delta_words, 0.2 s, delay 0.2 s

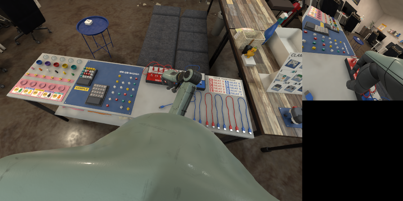R 104 700 489, -6 100 7, -60 -9 80, 11, tips 19 35 149, 21 78 150, 8 52 90, -13 48 80. Base. Camera 846, 0 88 47, 100 0 0

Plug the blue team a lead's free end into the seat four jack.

R right 32 down 5 near 53 tipnear 11 cw 9 tipleft 8 open 1t500500500i500501500m500500500r500500500 B500500500
